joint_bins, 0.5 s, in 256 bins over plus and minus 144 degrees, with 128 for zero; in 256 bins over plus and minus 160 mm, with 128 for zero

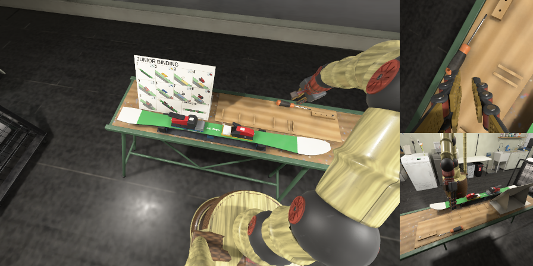R joints 19 8 31 95 3 22 41, 644 -206 185, 39 -12 -91, -83 -48 -29, 17. Torso joints 254. Base. Camera 40 198 868, 46 6 -89, 14 -99 0

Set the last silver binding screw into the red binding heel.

135 136 127 120 129 127 124 32 128 128 128 128
